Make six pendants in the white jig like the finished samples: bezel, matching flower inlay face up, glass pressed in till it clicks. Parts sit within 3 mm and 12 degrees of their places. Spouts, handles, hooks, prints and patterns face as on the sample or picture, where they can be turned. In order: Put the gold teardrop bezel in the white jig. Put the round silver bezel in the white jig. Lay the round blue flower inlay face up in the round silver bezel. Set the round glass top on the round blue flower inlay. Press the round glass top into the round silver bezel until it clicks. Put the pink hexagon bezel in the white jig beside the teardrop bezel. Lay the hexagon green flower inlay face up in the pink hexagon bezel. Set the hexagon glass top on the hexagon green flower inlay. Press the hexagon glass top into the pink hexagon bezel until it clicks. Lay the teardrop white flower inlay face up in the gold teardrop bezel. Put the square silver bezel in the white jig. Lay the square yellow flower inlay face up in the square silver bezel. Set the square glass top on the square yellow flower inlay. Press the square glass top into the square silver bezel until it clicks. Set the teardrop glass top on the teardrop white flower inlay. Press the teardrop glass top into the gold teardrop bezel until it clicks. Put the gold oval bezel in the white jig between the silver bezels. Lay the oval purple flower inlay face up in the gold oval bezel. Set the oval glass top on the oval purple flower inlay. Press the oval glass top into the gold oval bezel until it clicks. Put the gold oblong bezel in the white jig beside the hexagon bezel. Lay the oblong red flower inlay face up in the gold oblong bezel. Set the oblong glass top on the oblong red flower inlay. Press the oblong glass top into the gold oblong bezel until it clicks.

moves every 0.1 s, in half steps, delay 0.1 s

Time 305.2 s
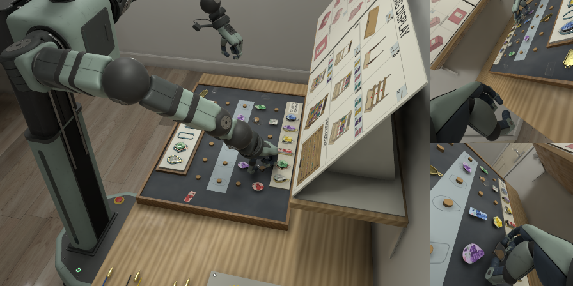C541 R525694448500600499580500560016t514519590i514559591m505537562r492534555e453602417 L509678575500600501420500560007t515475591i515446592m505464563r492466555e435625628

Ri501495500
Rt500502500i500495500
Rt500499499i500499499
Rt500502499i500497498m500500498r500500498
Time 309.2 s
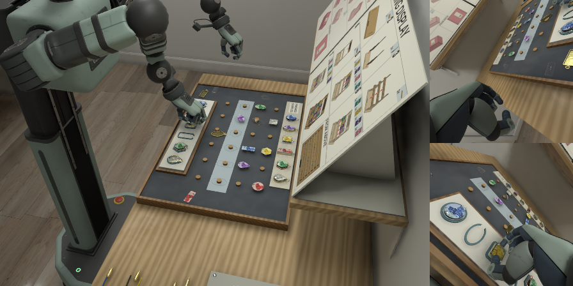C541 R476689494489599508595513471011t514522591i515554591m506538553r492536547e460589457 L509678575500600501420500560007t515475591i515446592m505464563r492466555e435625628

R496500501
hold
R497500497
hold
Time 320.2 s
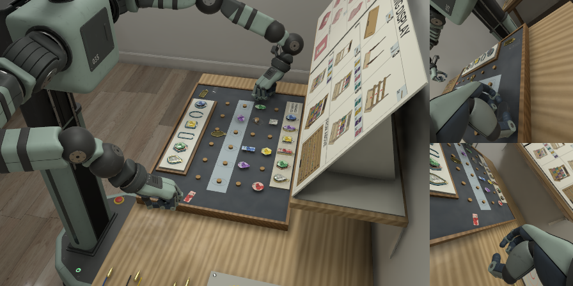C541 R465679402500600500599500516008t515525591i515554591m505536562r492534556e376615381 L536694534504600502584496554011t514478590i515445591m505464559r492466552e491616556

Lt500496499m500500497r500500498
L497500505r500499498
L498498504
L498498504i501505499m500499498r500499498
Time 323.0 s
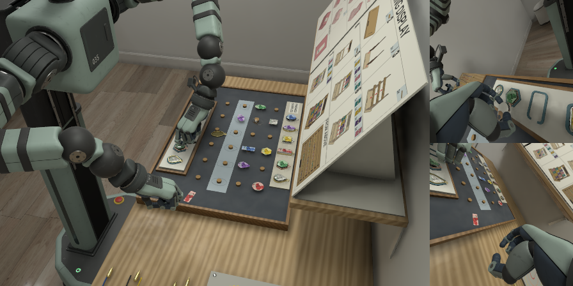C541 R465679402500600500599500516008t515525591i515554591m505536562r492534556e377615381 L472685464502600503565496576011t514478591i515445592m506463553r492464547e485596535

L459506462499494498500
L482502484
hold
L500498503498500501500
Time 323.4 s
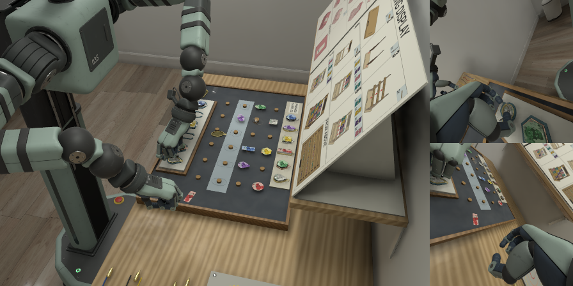C541 R465679402500600500599500516008t515525591i515554591m505536562r492534556e377615381 L465687456503600503562496578011t514478591i515445592m506463553r492464547e484597530

Lt501496498
L500500503
L501506502503502500500
L504512502504502502500
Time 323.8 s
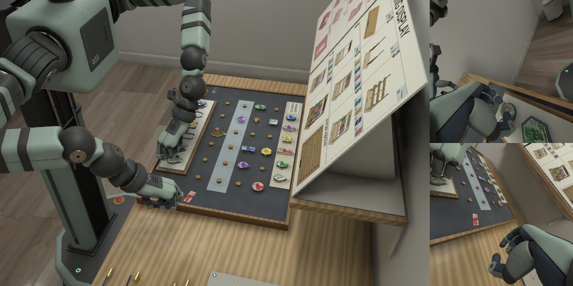C541 R465679402500600500599500516008t515525591i515554591m505536562r492534556e377615381 L465687456502600503562496578011t515478591i515445592m506463553r492464547e484597530

L504512502504502502500
L501508502
hold
hold
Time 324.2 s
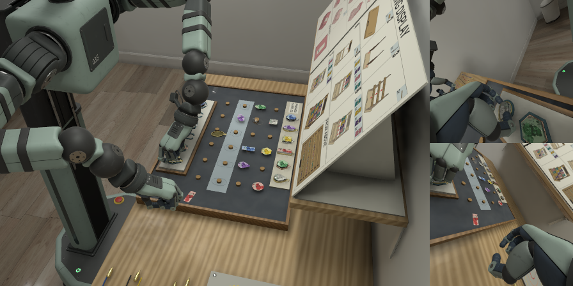C541 R465679402500600500599500516008t515525591i515554591m505536562r492534556e377615381 L466689456501600505563495577011t515478591i515445592m506463553r492464547e484599528

hold
hold
L497500503
hold
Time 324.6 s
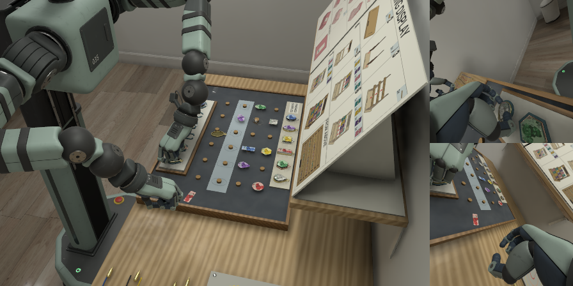C541 R465679402500600500599500516008t515525591i515554591m505536562r492534556e377615381 L465689456502600505563495577011t515478591i515445592m506463553r492464547e484599528

hold
hold
Lt500498499i500502499
Lt501500500i500501500
Lt500501500i500499500
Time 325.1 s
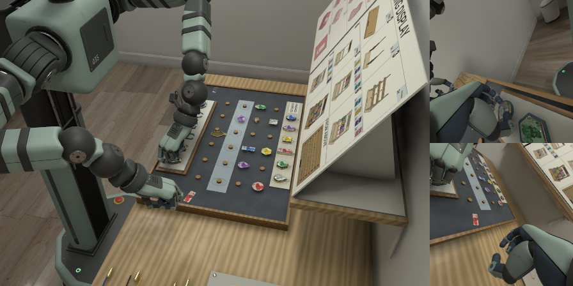C541 R465679402500600500599500516008t515525591i515554591m505536562r492534556e377615381 L465689456502600505563495577011t515478591i515445592m506463553r492464547e484599528

hold
Lt499502500i500498500
Lt499503500i499497500m500500502r500501502
Lt499502500m500500505r500501504
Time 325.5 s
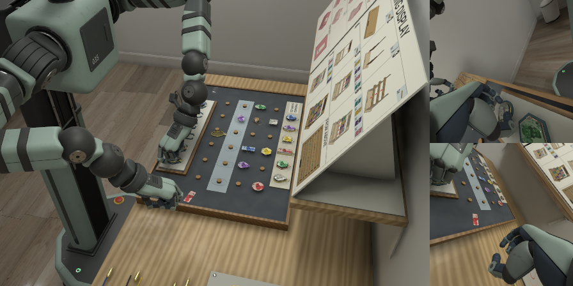C541 R465679402500600500599500516008t515525591i515554591m505536562r492534556e377615381 L465689456502600505563495577013t515479591i515443592m506463553r492464547e484599528

Lm500501506r500502505
Li500499500m500501506r500501505
Lm500500504r500501504
Lm500500503
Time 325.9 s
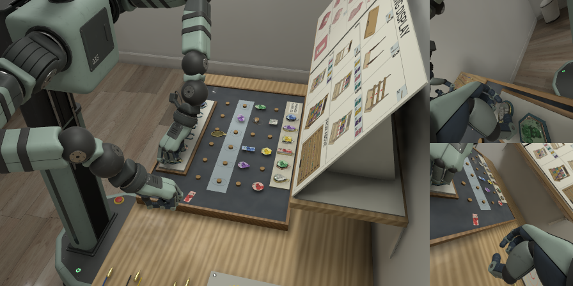C541 R465679402500600500599500516008t515525591i515554591m505536562r492534556e377615381 L465689456502600505563495577016t514481591i514441592m506464560r492466553e484599528

hold
hold
L498490504
L500482503t500498500i500502500r500500501
L504484502493500501500t501494500i501505500
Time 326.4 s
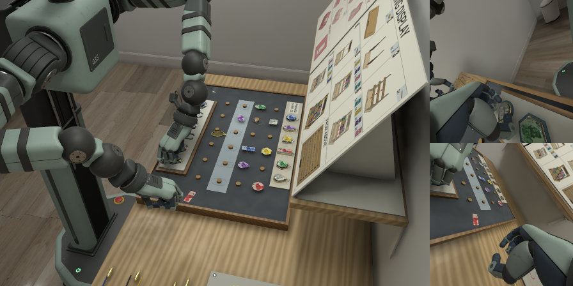C541 R465679402500600500599500516008t515525591i515554591m505536562r492534556e377615381 L465688456502600505563495577016t514481591i514441592m505464562r492467555e484598529

L506490501488500502500t501491500i501505500
Lt500491500i500505500
L501498502t500499500i501505500
L498504501t500501500i501505500
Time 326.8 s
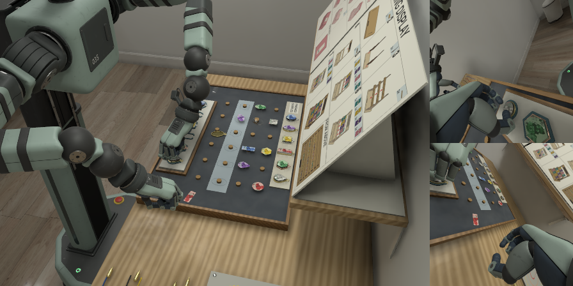C541 R465679402500600500599500516008t515525591i515554591m505536562r492534556e377615381 L466686456501600500563499577004t515472591i515447592m506464562r492467556e485598531

L498510501t500501500
L498514501t500498500i500502500
L500512503t500497500
L498514504t500498498i500503499
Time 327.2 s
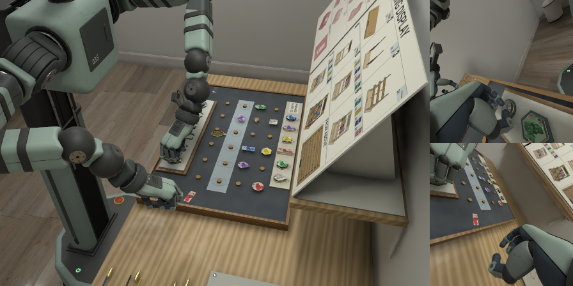C541 R465679402500600500599500516008t515525591i515554591m505536562r492534556e377615381 L466688455501600500563500577002t515472591i516451591m506464562r492467556e485599531

L498520504t501492496i501508496m500500498r500500498
L498528504t502488493i503512493m500500497
L499532506i502509495r500500497
L501530507t501493499i501505499m500500497
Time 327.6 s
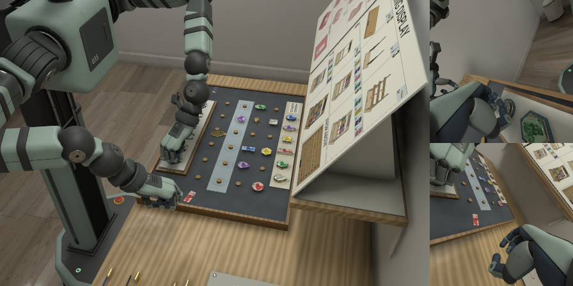C541 R465678402500600500599500516008t515525591i515554591m505536562r492534556e377615381 L466690455501600499563500577000t515467586i517457586m506464560r492467554e485601530

Lt501494500r500500498
Li500504501m500500497r500500498
Lr500500498
L499526508t501495501m500500497r500500498
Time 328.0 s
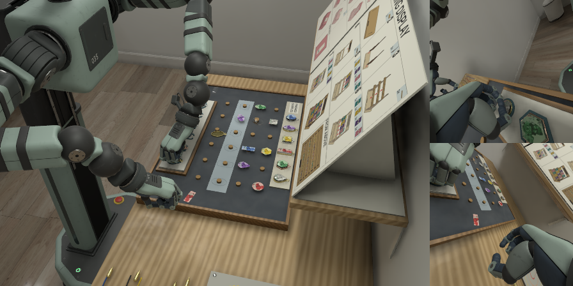C541 R464679402500600500599500516008t515525591i515554591m505536562r492534556e377615381 L466690455501600499563500577000t515467585i517458586m506464557r492467551e485601530

L501516507i500503501r500500498
L501502507
L501480507t501498502i500500502m500500501r500499500
L499462506500500500500t500504503i499494503m500500502r500500504e501480514
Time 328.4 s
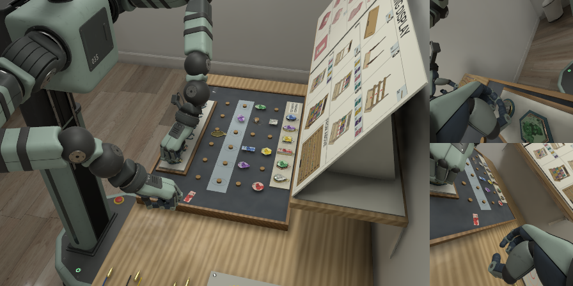C541 R465679402500600500599500516008t515525591i515554591m505536562r492534556e377615381 L466689455501600500563499577000t515467587i517457588m506464555r492467549e484599530

L498456504t500508503i498490503m500500506r500500506
L497468505i498490503m500500506
Lt500505501m500500505
L498494501
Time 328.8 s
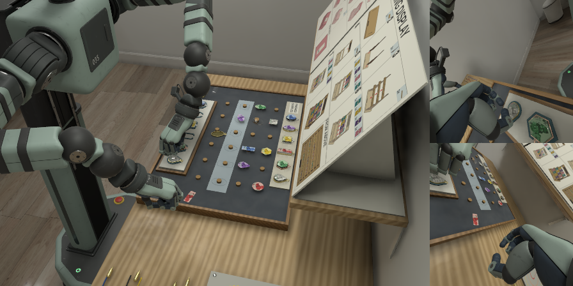C541 R465678402500600500599500516008t515525591i515554591m505536562r492534556e377615381 L466682456501600500563500577005t515473590i515447592m506464561r492466555e485596533

hold
hold
L510500512500496500500
L525500528500490500500
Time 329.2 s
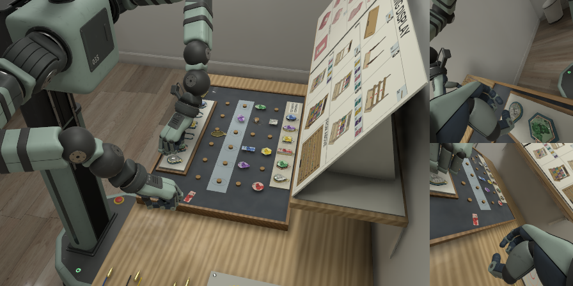C541 R465679402500600500599500516008t515525591i515554591m505536562r492534556e377615381 L466682456501600500563500577007t515474590i515446592m506464562r492466555e485595533

L551500554499480498500
L573500575499472498500
L589502588500466500500
L593502589500466500500
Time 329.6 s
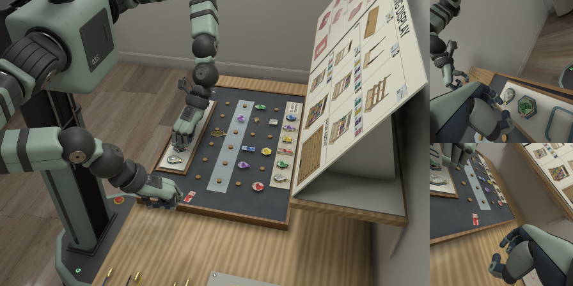C541 R465679402500600500599500516008t515525591i515554591m505536562r492534556e377615381 L478682467501600500551500586007t515474590i515446592m506464562r492466555e488594548

L590502586500466500500e506508587
L584500581500468500500
L562500563500476500500
L538500541500486500500
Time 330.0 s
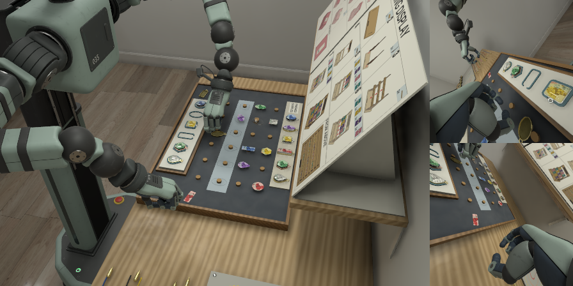C541 R465679402500600500599500516008t515525591i515554591m505536562r492534556e376615381 L497683484501600500529500596007t515474590i515446592m506464562r492466555e488595564

L518500519500494500500
hold
hold
hold
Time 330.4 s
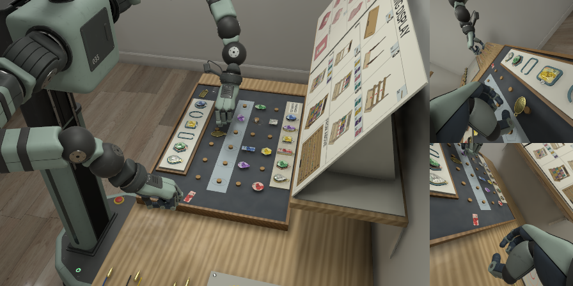C541 R465679402500600500599500516008t515525591i515554591m505536562r492534556e376615381 L500683488501600500525500597007t515474590i515446592m506464562r492466555e488595566

hold
Lt510495502i499493503m499499505r500500501
Lt529482500i500469507m498492526r500501513
Lt538467491i501451501m497456543r497479540
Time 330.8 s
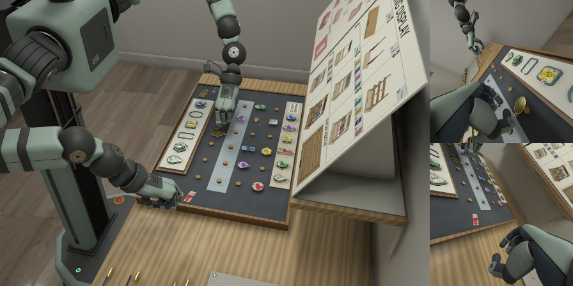C541 R465679402500600500599500516008t515525591i515554591m505536562r492534556e376615381 L500683488501600500525500597007t526470593i513436597m505464570r492467559e488595566

Lt530456478i506448489m498419525r494436540
Lt508454470i507463483m500420499r494417516
Lt493466476i507482487r496431486
Lt490482487i504497497m501484490r500474487
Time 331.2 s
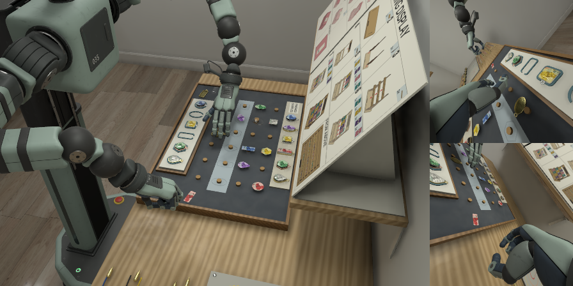C541 R465679402500600500599500516008t515525591i515554591m505536562r492534556e376615381 L500683488501600500525500597026t555419565i520382584m503379593r485389593e488595566

Lt493495498i499510509m500499499
Lt497511508i493533521m499535515r501520511
Lt492524512i492558522m500574502r503556510
Lt483535509i496566511m502579472r505576481
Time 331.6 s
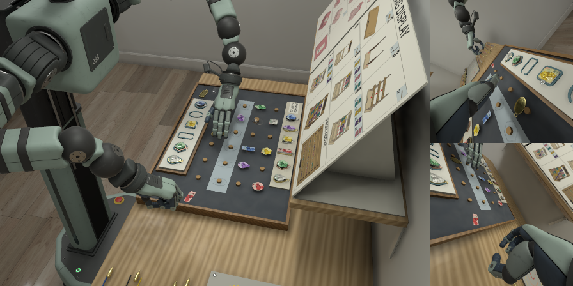C541 R465679402500600500599500516008t515525591i515554591m505536562r492534556e376615381 L500683488501600500525500597000t545423571i515412604m503413605r487407599e488595566

Lt474537498i499545501m503550461r505560460
Lt480528495i500521497m502517472r503527462
Lt488516496i500504499r501505481
Lt495505497i500501500m500501495
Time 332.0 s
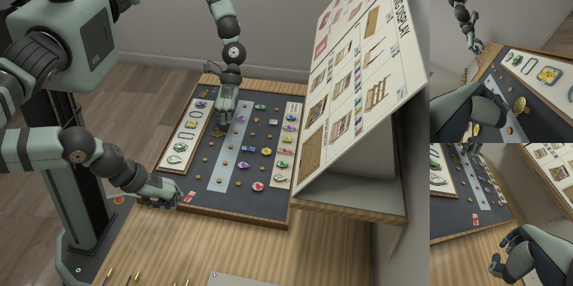C541 R465679402500600500599500516008t515525591i515554591m505536562r492534556e376615381 L500683488501600500525500597000t522460569i514457605m505463567r492466560e488595566

L498502501t496501499m500500496r500500496
L497514503500498500500t498501499i500502499
L498528504
L498532504t499501500i500501500r500500499
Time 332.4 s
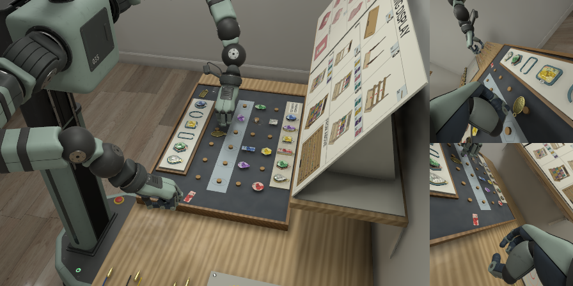C541 R465679402500600500599500516008t515525591i515554591m505536562r492534556e376615381 L500686488501600500524500597000t519462568i514460604m505463563r492466556e488597565

L500528503t499501500i500501500
L498518501
L498510501i500501500
L503504503
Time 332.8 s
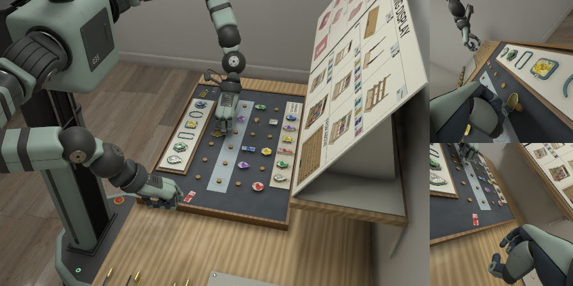C541 R465679402500600500599500516008t515525591i515554591m505536562r492534556e376615381 L500690488501600500524500597000t518463568i514460604m505463563r492466556e489600564

L508502504
L514500504i500499500
L518500503
L515500503
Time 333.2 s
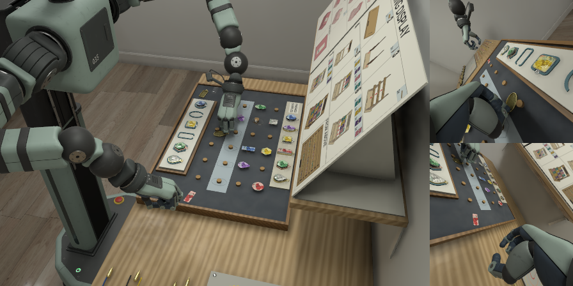C541 R465679402500600500599500516008t515525591i515554591m505536562r492534556e376615381 L503690488501600500524500597000t518463568i515461604m505463563r492466556e489600564

L510498502
L501492502
L498484501
L498472501
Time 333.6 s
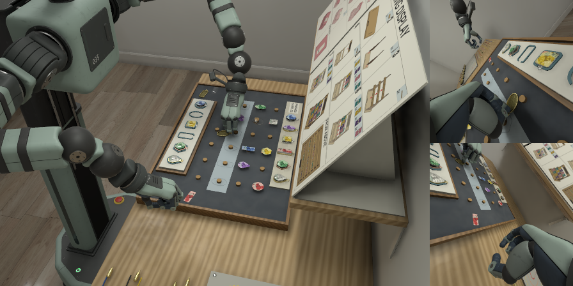C541 R465679402500600500599500516008t515525591i515554591m505536562r492534556e376615381 L504689488501600500524500597000t518463568i515462604m505463563r492466556e489599563

L500462503i500498501
L500464503i500499501
L500476503
L500488503i500499500
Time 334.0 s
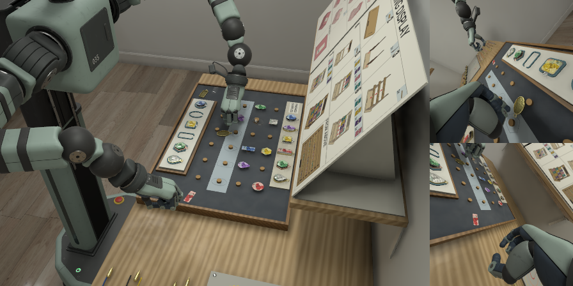C541 R465679402500600500599500516008t515525591i515554591m505536562r492534556e376615381 L505683488501600500524500597000t518463568i515461604m505463563r492466556e488595565

hold
hold
hold
R504498517500492500500 L501492517
R513500538500480500500t500498500i500502500 L506488536
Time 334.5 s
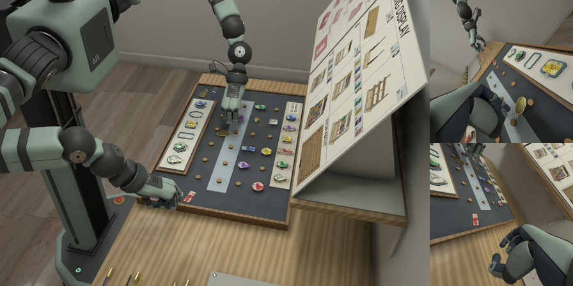C541 R465679402500600500599500516008t515525591i515554591m505536562r492534556e377614381 L505682488501600500524500597000t518463568i515460604m505463563r492466556e488595566

R528502573497464500500t499495500i499505500e573430495 L515486570e489492553
R540506604497448500500t499493501i499507500 L525490601e483494571
R548508626500438500500t499494500 L529492618e478494574
R550508629501436502500 L528494621e474494573
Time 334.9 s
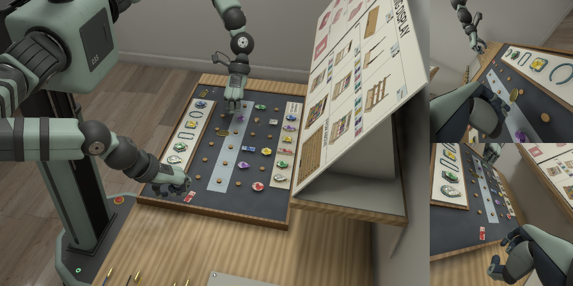C541 R471680418500600498590501543016t514520591i514559592m505537562r492534556e397599381 L508680504501600500524500597000t518463568i515460604m505463563r492466556e484593579

R550508629502434499500t500499499 L528492621502500499500e472494567
R549508627502434499500 L528494621
R548506626502434499500 L527494619
R548506626500434500500 L527494619
